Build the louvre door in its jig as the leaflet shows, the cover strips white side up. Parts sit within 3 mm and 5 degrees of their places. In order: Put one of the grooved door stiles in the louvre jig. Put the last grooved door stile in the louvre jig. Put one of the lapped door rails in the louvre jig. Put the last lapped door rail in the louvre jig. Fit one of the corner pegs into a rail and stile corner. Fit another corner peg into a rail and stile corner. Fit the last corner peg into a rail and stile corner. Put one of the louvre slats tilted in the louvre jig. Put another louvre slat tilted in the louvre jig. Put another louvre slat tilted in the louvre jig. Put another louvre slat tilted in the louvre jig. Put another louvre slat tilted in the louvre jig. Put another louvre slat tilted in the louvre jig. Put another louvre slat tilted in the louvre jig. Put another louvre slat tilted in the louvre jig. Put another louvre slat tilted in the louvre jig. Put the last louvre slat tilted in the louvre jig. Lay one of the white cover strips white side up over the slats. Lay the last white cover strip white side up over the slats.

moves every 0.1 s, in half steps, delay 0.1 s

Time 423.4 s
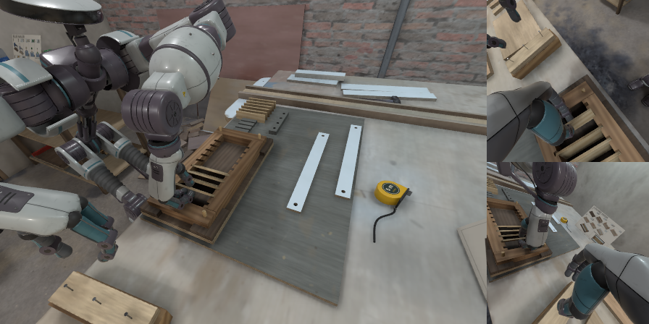C541 R424592299500600500600500508053t521521653i530594655m506595655e290569296 L454615354525582552536442573005t521454652i530428655m506430654e474536452

Lt500502500m500494501
hold
L498504499m500494502
L496500492i500501500e492494490
L492494487m501493502
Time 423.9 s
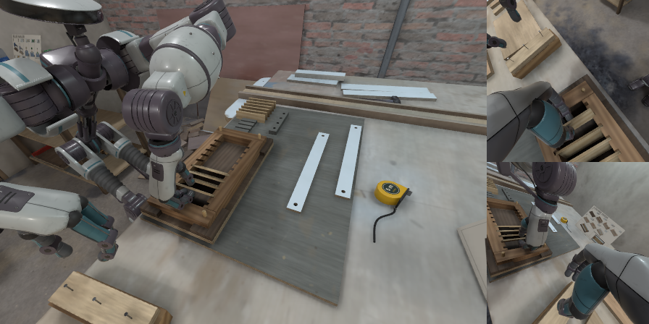C541 R425592299500600500600500508053t521521653i530594655m506595655e290569296 L454615354525582552536442574008t521456652i530426655m506429654e474536451

L489490483
L493492486m500496501
L498494492m500499500
Lt500501500i500499500m499502499
Lt500501501m500503499
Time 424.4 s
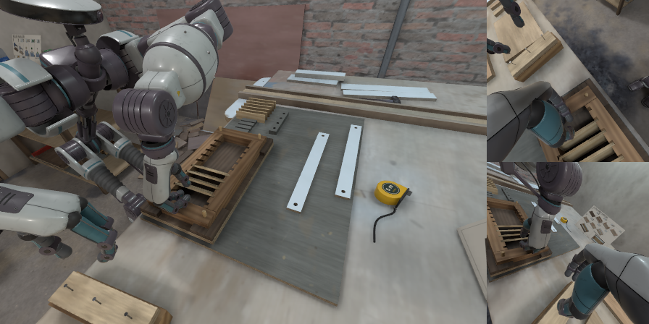C541 R425592299500600500600500508053t521521653i530594655m506595655e290569296 L452613351525581552536442573011t521457652i530427655m506423655e472535448

Lm500503499
L498500499t500501501
hold
hold
hold
L504486512497500501500
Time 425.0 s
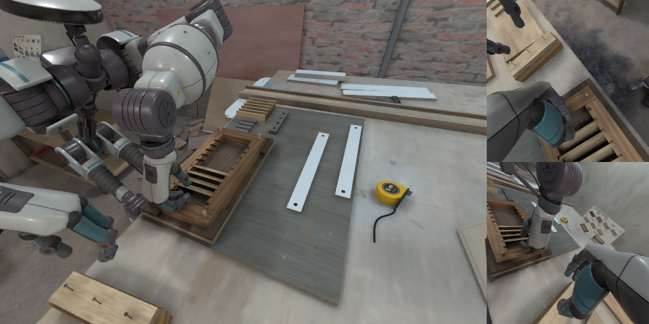C541 R425592299500600500600500508053t521521653i530594655m506595655e290569296 L452613351525581552536442573012t521458654i530426655m506425654e472535448

L510474528493500503500
L525478563489500505500e535484581
L537494592488500507500e547492613
L543502608487500508500e551504633
L545504609487498508500e546514639
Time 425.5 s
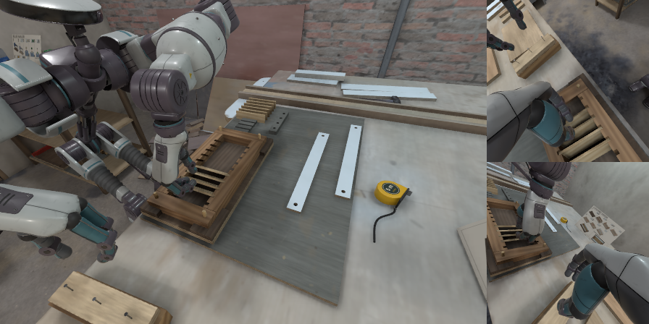C541 R425592299500600500600500508053t521521653i530594655m506595655e290569296 L459610369522587544539451578012t521458654i530426655m506425654e481533472

L543504608487498508500e538518641
L541502607487500508500e529520644
L543502608487500508500e520526643
L543504608487498508500e511532645
L544504607487498508500e502534641
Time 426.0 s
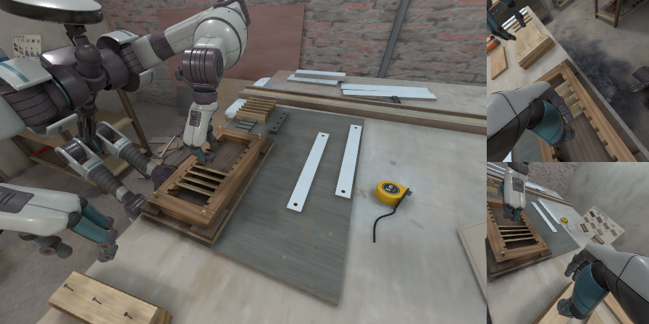C541 R424592299500600500600500508053t521521653i530594655m506595655e290569296 L469611395517593533541463583012t521458654i530426655m506425654e488539511

L544504607487500508500e493536637
L543504608488500507500e484538636
L541504607488498507500e475540635
L542502605487498508500e466540629
L544504607487500508500e459540622
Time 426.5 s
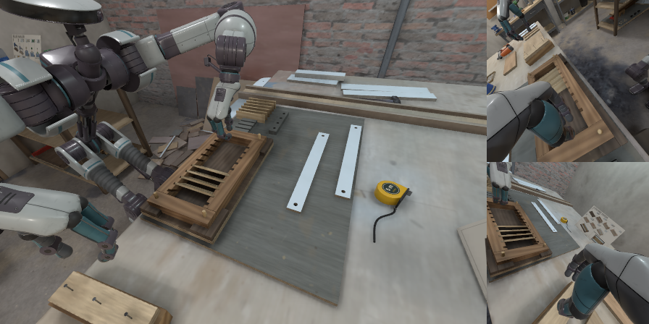C541 R425592299500600500600500508053t521521653i530594655m506595655e290569296 L480612423511597521542477588012t521458654i530426655m506425654e483550549

L543504608488500507500e453540618
L543504608488500507500e448542610
L544502607488500507500e445536600
L542506605487500508500e442534591
L541504604487500508500e441530581
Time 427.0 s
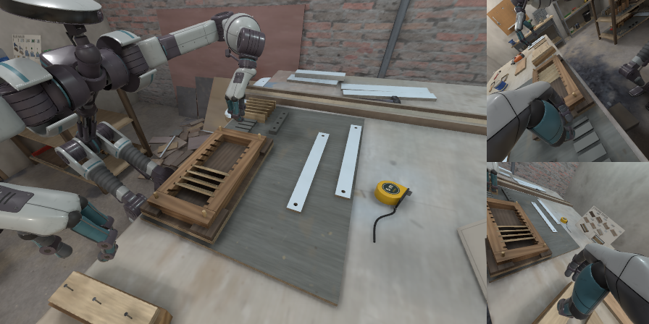C541 R425592299500600500600500508053t521521653i530594655m506595655e290569296 L492613455504600506543493590012t521458654i530426655m506425654e468560578

L538506598490498508500e446526567
L528518569494498506500
L517528540496500502500
L509522516
hold
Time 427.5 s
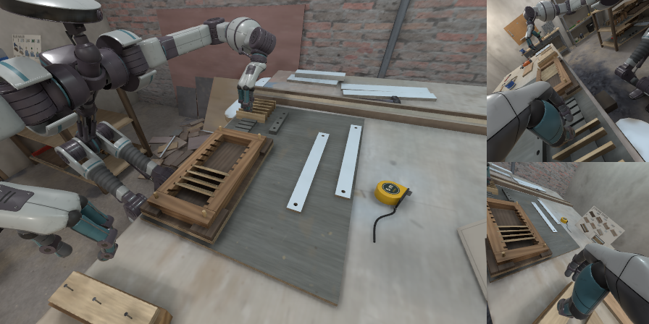C541 R424592299500600500600500508053t521521653i530594655m506595655e290568296 L498617471500600499543501590012t521458654i530426655m506425654e458566590

hold
hold
hold
hold
L498516499502500501500
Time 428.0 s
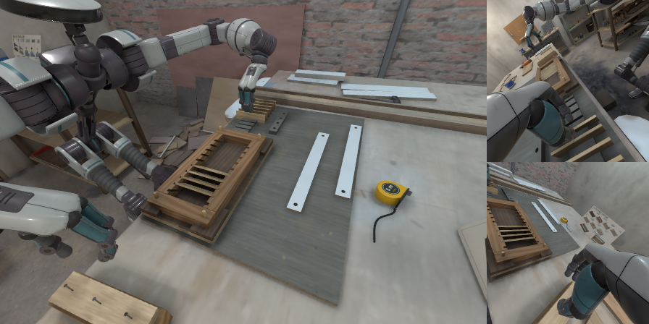C541 R425592299500600500600500508053t521521653i530594655m506595655e290568296 L498617471500600499543501590012t521458654i530426655m506425654e458566589

L498530499
L500534500
L500526500
L499514502
L499504502
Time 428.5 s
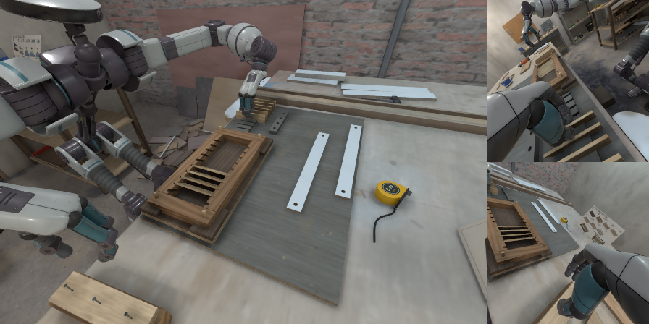C541 R425592299500600500600500508053t521521653i530594655m506595655e290568296 L498624471500600500543500590011t521457653i530426655m506425654e459567589

hold
Lt500498500i500502500m500501500
Lt500495500i500505500m500504500
Lt500495500i500505500m500504500
Lt500495500i500505500m500505500
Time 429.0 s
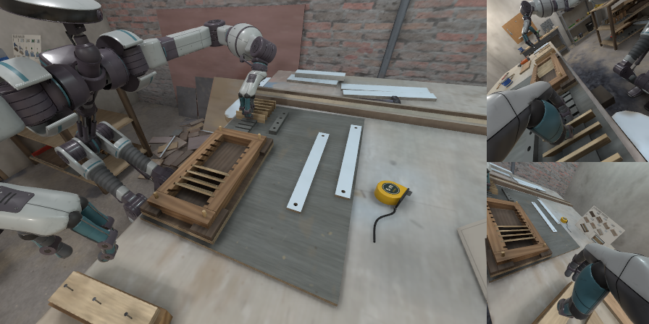C541 R425592299500600500600500508053t521521653i530594655m506595655e290568296 L498624471500600500543500590004t521454654i530429655m506429654e459567589

Lt500500499i500501500m500505500
Lt501495499i500504499m500501500
Lt502486495i500509496m500502498
Lt503477492i499514495m500504497
Lt503475490i499516493m500507496
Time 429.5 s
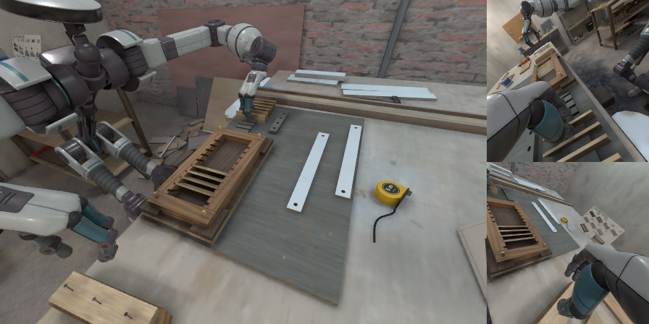C541 R425592299500600500600500508053t521521653i530594655m506595655e290568296 L498624471500600500543500590001t521452653i530431655m506430654e459567589

Lt502477491
hold
hold
L501470498
L501438496
Re500502500 L492416480504500498500e512470486
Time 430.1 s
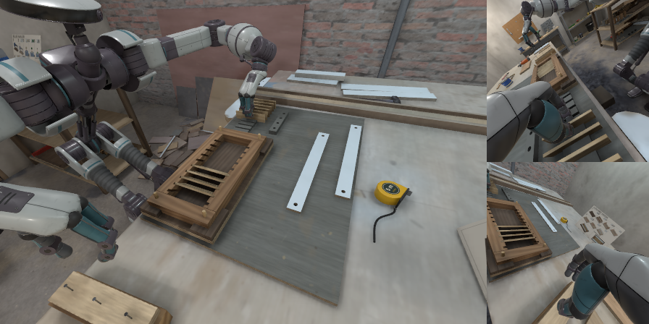C541 R425592299500600500600500508053t521521653i530594655m506595655e290568296 L498620471500600500543500590000t521451653i529431655m505430654e459566589

L483416460507500497500e526464472
L473434429509502494500e539464452
L465464409512502493500e551464435
L461486397513500492500e555460421
L458496395513500492500e556458410
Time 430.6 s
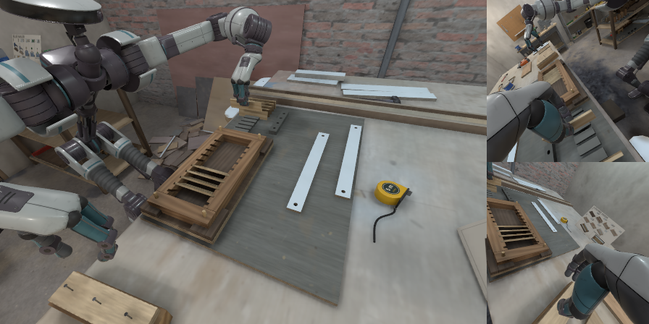C541 R425592299500600500600500508053t521521653i530594655m506595655e290569296 L492604454504600507543491590000t521451653i529431655m505430654e470556574

L458498395513500492500e554460401
L458498395511500491500e549462398
L458500395511502491500e543458392
L458500395512502493500e540460380
L458500395512500493500e532460380
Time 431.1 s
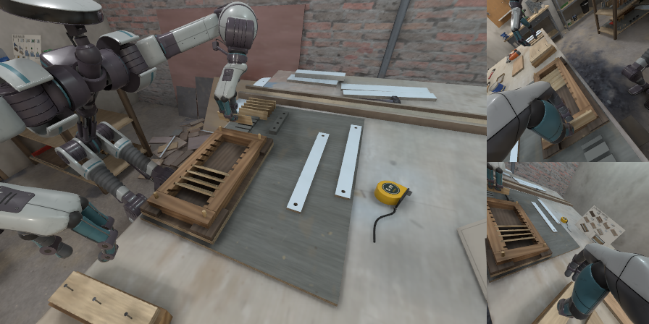C541 R425592299500600500600500508053t521521653i530594655m506595655e290569296 L481603426512597520542477587000t521451653i529431655m505430654e483545544

L458500395511500491500e524458374
L458500395511502491500e517462367
L458500395511502491500e508462366
L459500396511500491500e500466367
L458498395511500491500e490466364
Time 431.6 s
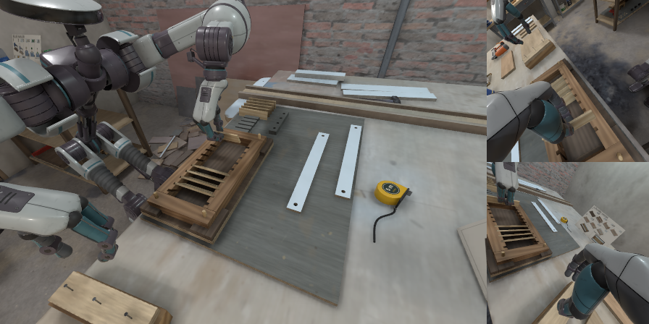C541 R425592299500600500600500508053t521521653i530594655m506595655e290569296 L470603398519593532541463584000t521451653i529431655m505430654e487534508

L456500396511500491500e483472364
L458500395511502491500e475476365
L459502396511502491500e466480364
L459502396513500492500e459486367
L458500395511500491500e451490368
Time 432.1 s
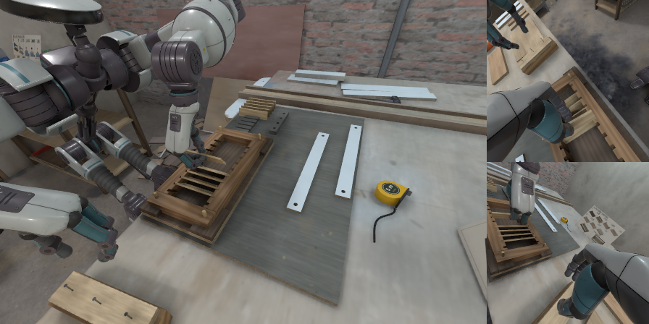C541 R425592299500600500600500508053t521521653i530594655m506595655e290569296 L459603370526586543537450578000t521451653i529431655m505430654e479528470

L456502396511502491500e443494370
L460508401511502491500e444512378
L464518411510502492500e456542393
L477534444e485568432
L492542476e506566470
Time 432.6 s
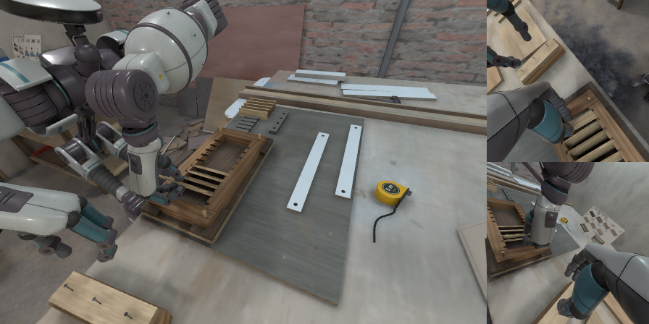C541 R424592299500600500600500508053t521521653i530594655m506595655e290569296 L449605345532579552534439571000t521451653i529431655m505430654e467536441

L502528497499500497500e507536490
Le502512497
L497498501
L498500499
hold
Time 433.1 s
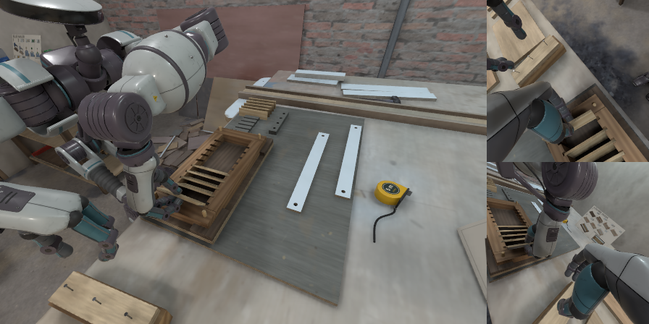C541 R424592299500600500600500508053t521521653i530594655m506595655e290569296 L448610343533579552533438571000t521451653i529431655m505430654e468541440

hold
hold
hold
hold
L501506506502498501500
L505514511503496499500e510520507
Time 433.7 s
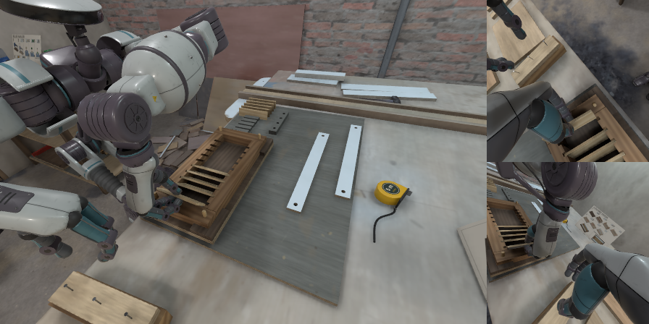C541 R424592299500600500600500508053t521521653i530594655m506595655e290569296 L449610343533579552533438571000t521451653i529431655m505430654e469541440

L505516511e514532504
L502514508e511530502
L498506506e507522500
L494504506502500501500e508526503
L501502506501496506500e509528504
